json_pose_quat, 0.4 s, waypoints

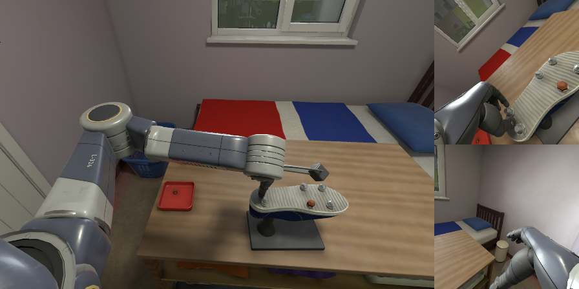R 302 -501 373, 61 8 -79, 60 -70 39, 96, tips 15 -12 123, 21 106 124, 4 106 125, -13 107 122, -28 104 102. L 492 49 193, 0 0 -100, -99 -13 0, 13, tips 15 -27 124, 15 -67 126, 7 -44 74, -10 -40 66, -21 -39 60. Base. Head 22 39. Camera 112 31 637, 72 29 -63, 37 -93 0
{"right": {"position": [0.302, -0.501, 0.373], "rotation": [0.091, 0.867, 0.377, 0.312], "gripper": 0.096, "thumb": [0.015, -0.012, 0.123], "index": [0.021, 0.106, 0.124], "middle": [0.004, 0.106, 0.125], "ring": [-0.013, 0.107, 0.122], "little": [-0.028, 0.104, 0.102]}, "left": {"position": [0.492, 0.049, 0.193], "rotation": [0.003, 0.750, -0.661, 0.000], "gripper": 0.013, "thumb": [0.015, -0.027, 0.124], "index": [0.015, -0.067, 0.126], "middle": [0.007, -0.044, 0.074], "ring": [-0.010, -0.040, 0.066], "little": [-0.021, -0.039, 0.060]}, "base": [0.000, 0.000, 0.000], "head": [0.378, 0.682]}

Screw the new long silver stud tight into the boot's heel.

{"right": {"position": [0.302, -0.501, 0.374], "rotation": [0.091, 0.867, 0.377, 0.313]}, "left": {"rotation": [-0.001, 0.960, -0.280, -0.004], "gripper": 0.012, "index": [0.015, -0.066, 0.126], "middle": [0.006, -0.043, 0.074], "little": [-0.021, -0.039, 0.059]}}
